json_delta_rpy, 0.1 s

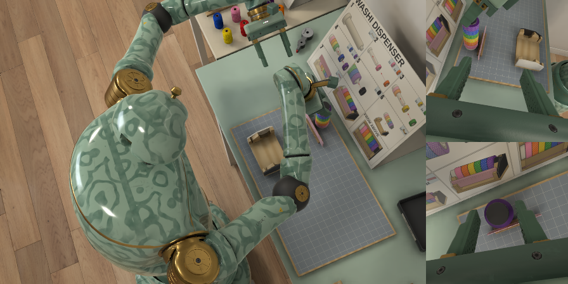R 571 96 135, 47 -8 -88, -16 -99 0, 48. L 501 262 198, 0 -82 -57, -100 -1 1, 66. Base. Camera 189 -494 1469, 3 42 -91, 92 -36 -13

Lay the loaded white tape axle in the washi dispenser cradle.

{"right": {"position": {"x": -4.7, "y": -11.8, "z": 14.4}}, "left": {"position": {"x": 8.8, "y": -16.0, "z": -11.8}, "rotation": {"roll": 0.0, "pitch": 0.0, "yaw": 1.3}}}
